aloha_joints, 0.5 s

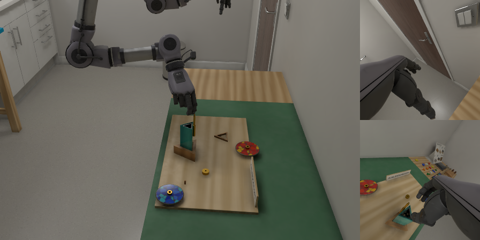R joints -23 6 117 -30 -82 82, 304 -392 220, 9 2 -100, 24 -97 0, 37, tips 15 20 124, 23 73 126, 5 72 125, -11 40 64, -27 37 58. L joints 26 8 83 -25 -85 57, 584 422 336, 7 2 -100, -48 -87 -5, 96, tips 15 12 123, 26 -105 124, 5 -106 125, -16 -106 122, -40 -102 103. Torso joints 711. Base. Camera 177 -1472 862, 8 84 -54, 100 -9 0
[0.455, 0.144, 1.445, -0.430, -1.482, 0.991, 1.00, 0.015, 0.012, 0.123, 0.026, -0.105, 0.124, 0.005, -0.106, 0.125, -0.016, -0.106, 0.122, -0.040, -0.102, 0.103, -0.394, 0.104, 2.034, -0.525, -1.432, 1.430, 0.39, 0.015, 0.020, 0.124, 0.023, 0.073, 0.126, 0.005, 0.072, 0.125, -0.011, 0.040, 0.064, -0.027, 0.037, 0.058, 0.711, 0.000, 0.000, 0.000]

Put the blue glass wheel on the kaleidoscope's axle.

[0.456, 0.144, 1.445, -0.430, -1.482, 0.991, 1.00, 0.015, 0.012, 0.123, 0.026, -0.105, 0.124, 0.005, -0.106, 0.125, -0.016, -0.106, 0.122, -0.040, -0.102, 0.103, -0.465, 0.051, 2.069, -0.629, -1.398, 1.804, 0.38, 0.015, 0.022, 0.125, 0.023, 0.072, 0.126, 0.005, 0.073, 0.125, -0.012, 0.040, 0.066, -0.027, 0.037, 0.059, 0.711, 0.000, 0.000, 0.000]
